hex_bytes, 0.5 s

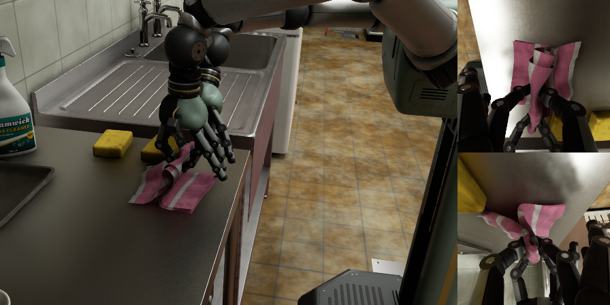R -60 457 918, -15 75 -64, 98 2 -21, 0, tips 0 -15 146, 23 84 142, 0 3 148, -23 84 142. L -75 454 849, -3 100 -1, -98 -3 22, 0, tips 0 13 145, 23 -89 140, 0 -5 147, -23 -78 145. Camera 529, 2 45 89, 100 -4 0

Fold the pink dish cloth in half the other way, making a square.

82E61383D94480E6DEFFF8008008008008008008008008008008008007FC9E984E6528007FDFFF800800800800800800800800800800800800
